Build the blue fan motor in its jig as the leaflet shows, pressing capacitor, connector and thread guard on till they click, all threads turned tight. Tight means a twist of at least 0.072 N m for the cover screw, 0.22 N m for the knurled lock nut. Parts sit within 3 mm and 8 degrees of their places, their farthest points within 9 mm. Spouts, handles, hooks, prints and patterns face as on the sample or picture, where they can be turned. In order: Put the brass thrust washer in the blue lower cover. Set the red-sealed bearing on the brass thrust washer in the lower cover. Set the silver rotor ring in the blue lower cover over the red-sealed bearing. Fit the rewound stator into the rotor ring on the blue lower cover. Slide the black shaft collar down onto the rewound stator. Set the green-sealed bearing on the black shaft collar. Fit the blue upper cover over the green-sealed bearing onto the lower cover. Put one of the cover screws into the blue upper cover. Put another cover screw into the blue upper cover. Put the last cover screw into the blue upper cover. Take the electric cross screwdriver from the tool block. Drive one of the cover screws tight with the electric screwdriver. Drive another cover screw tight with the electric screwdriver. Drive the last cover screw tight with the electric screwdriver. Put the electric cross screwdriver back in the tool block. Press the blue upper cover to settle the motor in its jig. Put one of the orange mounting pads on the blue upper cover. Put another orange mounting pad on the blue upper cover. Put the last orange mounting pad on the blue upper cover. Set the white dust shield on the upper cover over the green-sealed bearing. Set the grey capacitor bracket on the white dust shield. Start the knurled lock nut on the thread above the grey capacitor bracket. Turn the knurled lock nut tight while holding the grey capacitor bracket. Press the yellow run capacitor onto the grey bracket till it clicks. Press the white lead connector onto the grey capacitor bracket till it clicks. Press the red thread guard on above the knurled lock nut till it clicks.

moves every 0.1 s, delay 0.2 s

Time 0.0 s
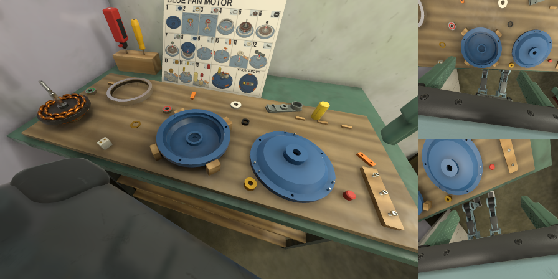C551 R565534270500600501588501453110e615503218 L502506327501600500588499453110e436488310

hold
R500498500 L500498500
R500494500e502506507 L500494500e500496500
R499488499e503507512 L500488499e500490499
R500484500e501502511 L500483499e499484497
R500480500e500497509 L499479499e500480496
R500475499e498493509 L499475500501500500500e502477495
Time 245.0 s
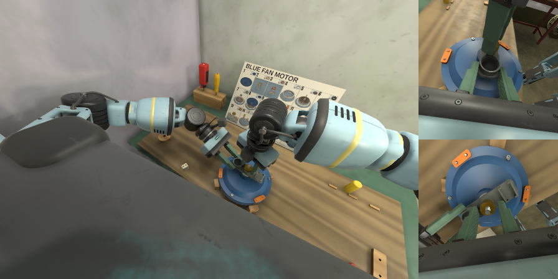C551 R536614313500600500562500422035e597554269 L526619319569547445438500421033e416571332

R500500500
R500500500500500500465
hold
hold
hold
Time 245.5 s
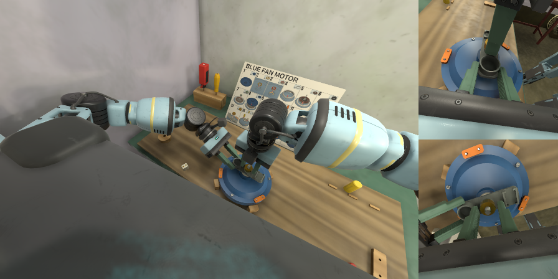C551 R535615313500600500575500434026e597554269 L526619319569547445438500421033e416571332

R501500500500504500500
R501500500500522499500
R501500500500542499500
R501500500500551499500
R501500500500551499500
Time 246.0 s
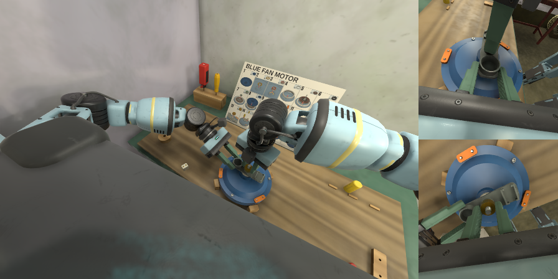C551 R536615313500600500550500413025e597555269 L526619319569547445438500421033e416571332

R501500500500551499500
R501500500500552499500
R501500499500552499500
R501500499500552499500
R501500499500552499500
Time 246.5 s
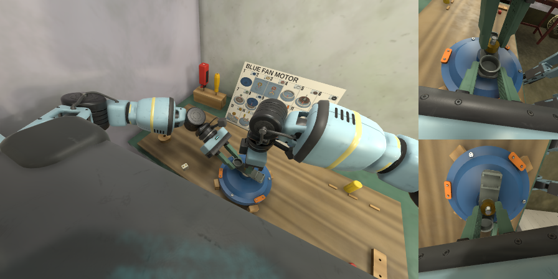C551 R535615313500600500465500406025e597556268 L526619319569547445438500421033e416571332

R501500499500552499500
R501500499500552499500
R500500499500551499500
R500500499500551499500
R500500499499552499500
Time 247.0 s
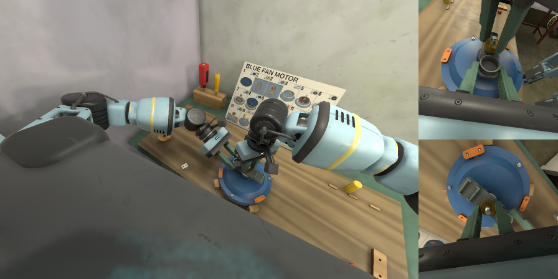C551 R536615313499600500402499478025e597559268 L526619319569547445438500422033e416571332

R500500499499552499500
R500500499499552499500
R500500499499552499500
R500500499499549499500
R500500500500532499500
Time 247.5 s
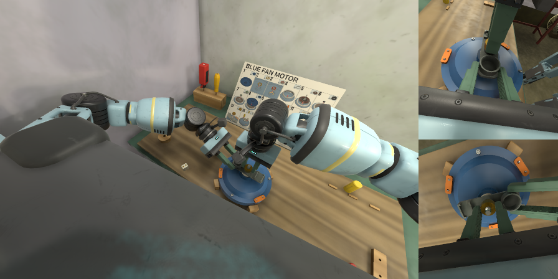C551 R536615313499600500426500568026e597562268 L526619319569547445438500422033e416571332

hold
R500500499500503500500
hold
R500500500500503500500
R500500500500513500500e500498501
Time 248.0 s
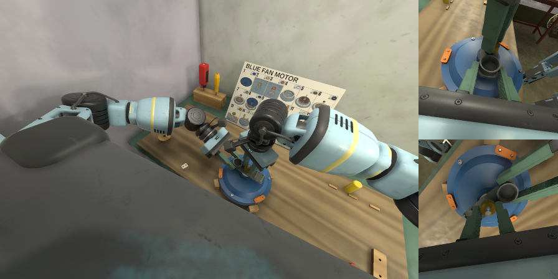C551 R536615313500600500456500590027e597563267 L526619319569547445438500422033e416571332

R500500500499523500500
R500500499499517500500
hold
hold
hold
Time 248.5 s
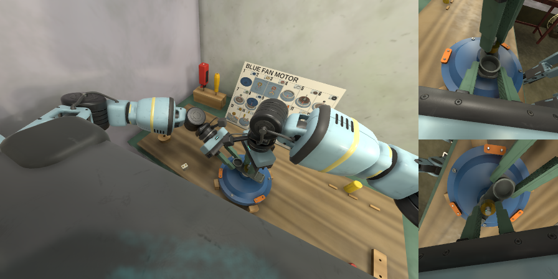C551 R536615313500600500479500598025e597563267 L526619319569547445438500422033e416571332

hold
R500500500500515499500
R500500500500531499500
R500500500500538500500
R500500500500537500500
R500500500500523500500
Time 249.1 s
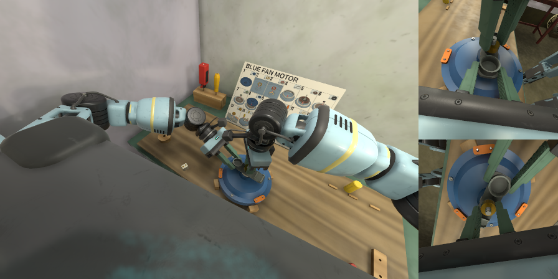C551 R535615313500600500514500599027e596565267 L526619319569547445438500422033e416571332

R500500500500509500500
hold
hold
R500500500499500500510
R500500500499500500508
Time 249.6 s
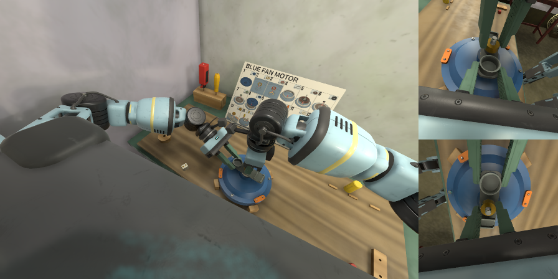C551 R535615313500600500534500594027e596566267 L526619319569547445438500422033e416571332

hold
R500500499
R500500499500497500500
R500500500500482500500
R500499500501465500500
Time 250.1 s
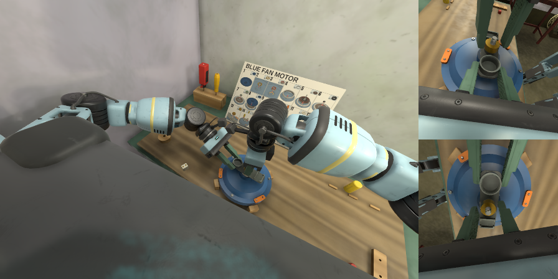C551 R535615312500600499533501594035e596566267 L526619319569547445438500422033e416570332

R500499500501457500500
R500500500500456500500
R500501500500456501500
R500501500500459501500
R500500499500474500500
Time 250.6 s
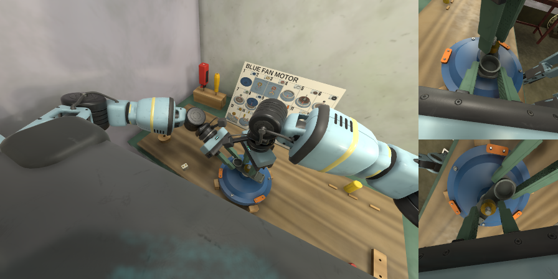C551 R535615313500600500465500594035e596563268 L526619319569547445438500422033e416570332

hold
R500500500
R500500500500500500465
R500500500
hold
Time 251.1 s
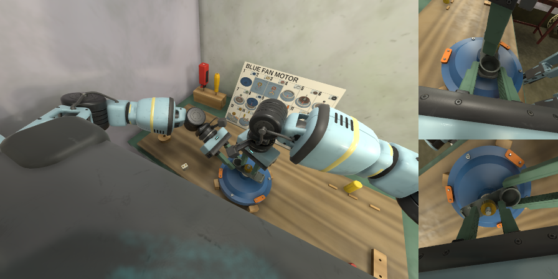C551 R535615313500600500438500578034e597562268 L526619319569547445438500422033e416570332

hold
R500500500500503500500
R500500500500513500500
R500500500500522500500
R500500500500518500500
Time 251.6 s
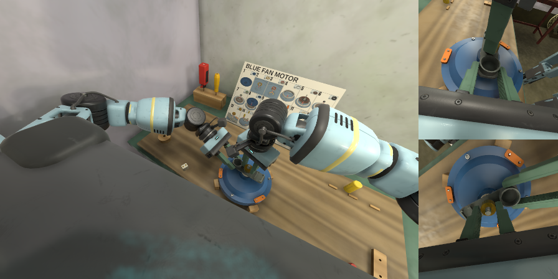C551 R535615313500600500443500582027e597562268 L526619319569547445438500422033e416571332

hold
hold
R500500500500522499500
R500500500500540499500
R500500499499528500500
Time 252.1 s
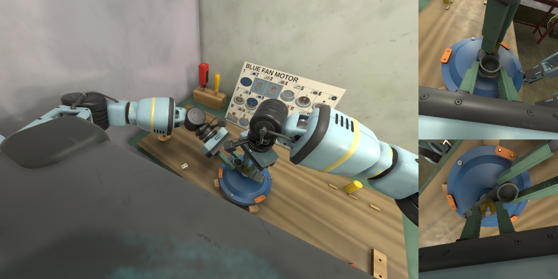C551 R536615313500600500461500592027e597563267 L526619319569547445438500422033e416571332

R500500500499510500500
hold
hold
R500500500500501500510 L500499500500499500517
hold
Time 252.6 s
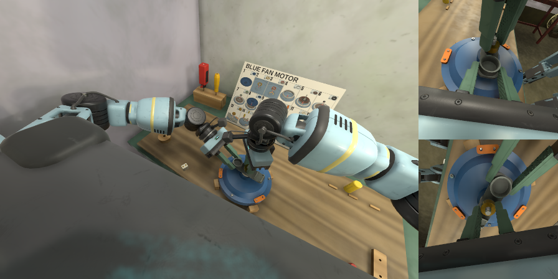C551 R535615313500600500493500600025e596564267 L526619319569547445438500422033e416571332

hold
hold
R500499500 L498500501
R500492500 L491495507
R502483499500500500505 L483489513
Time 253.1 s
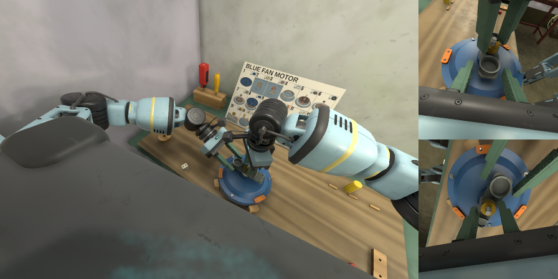C551 R535615313500600500494500600035e596564267 L526619319569547445438500421050e416570332

R513478499500501500500 L481487515503500504500e488482500
R526478498 L482489514507500509500
R541485497500502500500 L484490513509500512500
R551493496500503500500 L484492512511500514500
R555497496500503500500 L483491513512501515500
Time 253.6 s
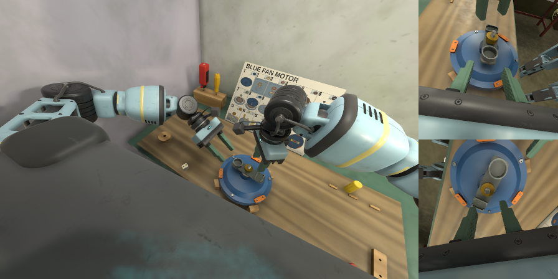C551 R546605312500600500496500600040e604559263 L517613327564559450438500421050e410561332

R554500496500502500500 L483490514511501515500
R555503496500502500500 L483490514512500516500e502474503
R555505496500503500500 L483491513512500516500e504475503
R555505496500503500500 L483490514512500515500e504478502
R554506496500503500500 L483490513511500514500e504481501
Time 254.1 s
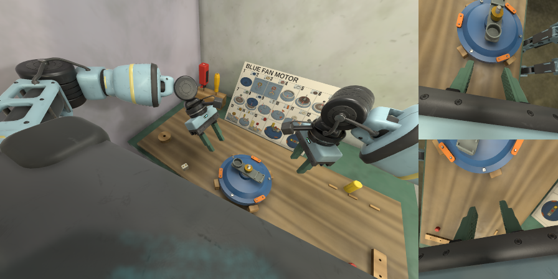C551 R574605309500600500500500600040e618559250 L508608333545582465438500421050e410550333

R553508496500503500500 L487490510507496510500
R554510496500503499500 L491492506504491506500
R553511496500502499500 L492495504502488504500
R554512496500503500500 L491496504502487504500
R552515496500503500500e507499485 L491497504502487504500
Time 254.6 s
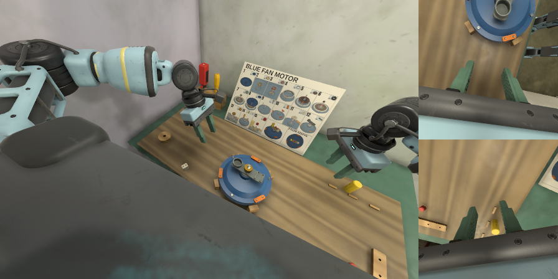C551 R604609306500600500506500600040e627559236 L501603339530593480446500416050e410541333

R551518496500503500500 L491497505502486504500
R543520498 L491497505502486504500
R533524498500502499500 L490498505501487504500
R519523498 L490499505501487504500
R506518500 L490499505501486505500
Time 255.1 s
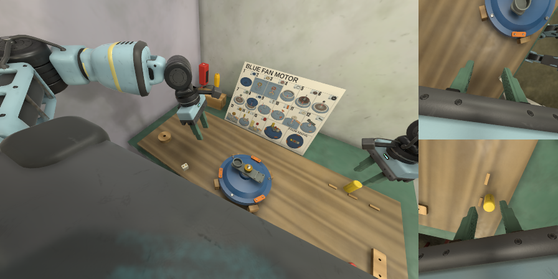C551 R632620304500600499511501599040e630561229 L495601342527596492472500404050e405539331

R501510500 L490498504501486505500e498493498
R500503500 L489498504501486504500
L489498504500487504500
L490500504499487505500
L490500504500486505500
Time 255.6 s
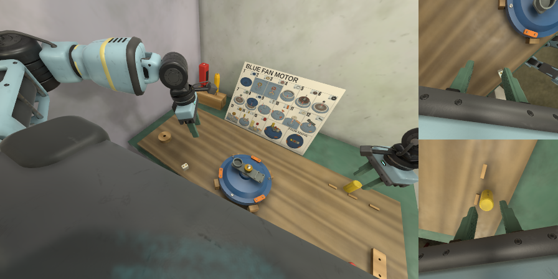C551 R634625304500600499511501599040e630563229 L490601344520598499498500400050e404537330

L490499504500486505500
L489499504499486505500
L489499504499487504500
L489500504499487504500
L490500503499486504500
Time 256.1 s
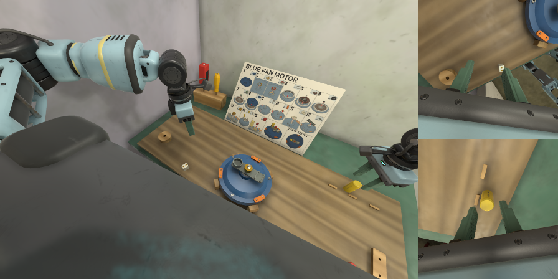C551 R634625304500600499511501599040e630563229 L485601346511599502522499403050e403536330

L490501503499486504500e499495499
L490501503498487504500
L491503502498487505500
L492505502498487504500
L495504501499492502500
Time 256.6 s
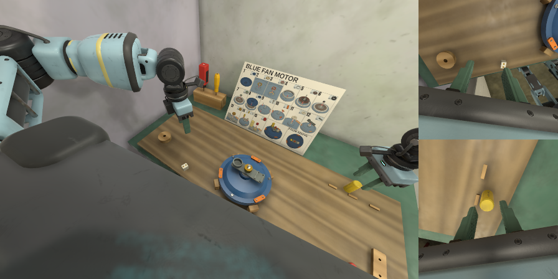C551 R634625304500600499511501599040e630563229 L479601348503600501547499412050e403535329

hold
hold
hold
R500511499
R499521499
R499522499
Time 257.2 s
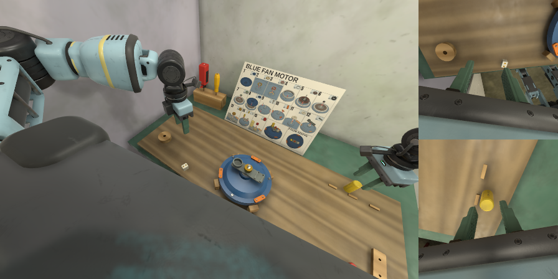C551 R634626304500600500511500599040e630564229 L477602348500600500555500417050e403535329

R500516499
R500509499
hold
hold
R500500500501500500460
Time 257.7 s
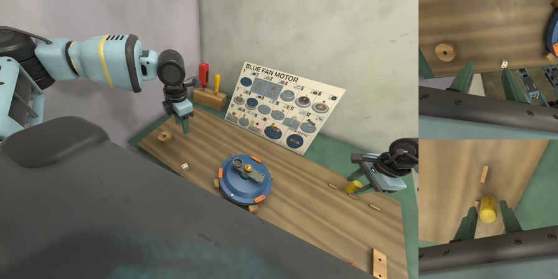C551 R633634303500600499511501599040e629567229 L477602348500600500555500416050e403535329

hold
hold
hold
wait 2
R498491500
R494481501
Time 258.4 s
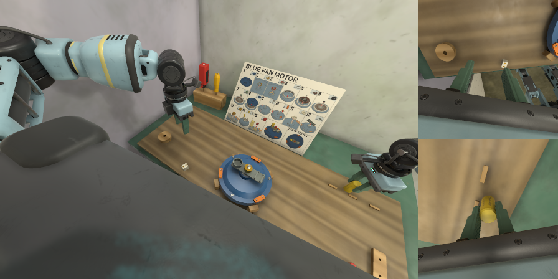C551 R633634303500600500511500599026e629567228 L477602348500600500555500416050e403535329

R483472503
R471470504
R461470505499500500500
R456473506
R453476507
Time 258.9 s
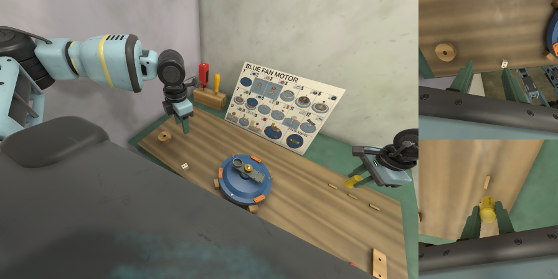C551 R626624304500600501511499599026e630563228 L477602348500600500555500416050e403535329

R452479507
R451481507e491493520
R450482507e489492523
R449484507
R449486507
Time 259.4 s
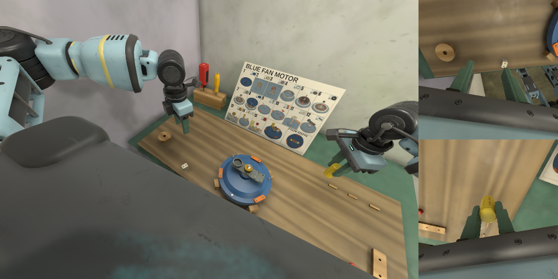C551 R597610309500600500511500599026e625559240 L477602348500600500555500416050e403535329

R449486507
R449487507
R449489507
R448490507
R448491507
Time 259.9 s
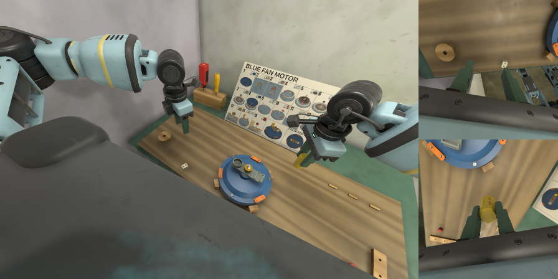C551 R569602313500600500511500599026e614557255 L477602348500600500555500416050e403535329

R447493507
R447496507
R449499507
R455505506
R463511505
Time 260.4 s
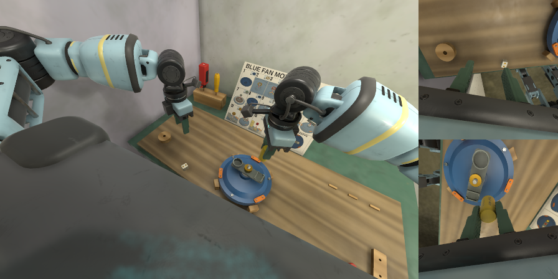C551 R540598317500600500511500599026e595555270 L477602348500600500555500416050e403535329

R478516503
R493516501
R499510500
hold
hold
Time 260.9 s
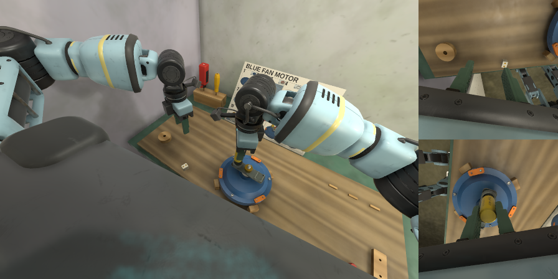C551 R527605319500600500511500599026e587559273 L477602348500600500555500416050e403535329

hold
R502503499
R503506499
R502507500
R501507500
R500506500
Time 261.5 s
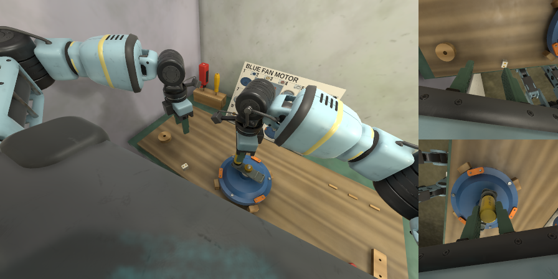C551 R528607319500600500511500599026e588560273 L477602348500600500555500416050e403535329

R500505500
R500504500
hold
hold
R500507500
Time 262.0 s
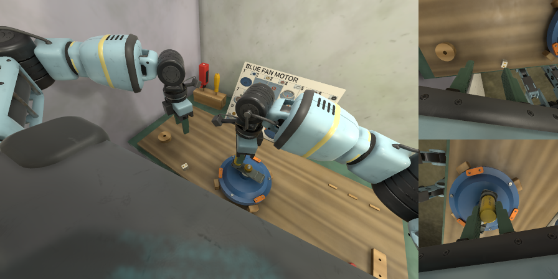C551 R528609319500600500511500599026e588560273 L477602348500600500555500416050e403535329

R500511500
R500514500
R501515500
R501517499
R502518499
R502516499
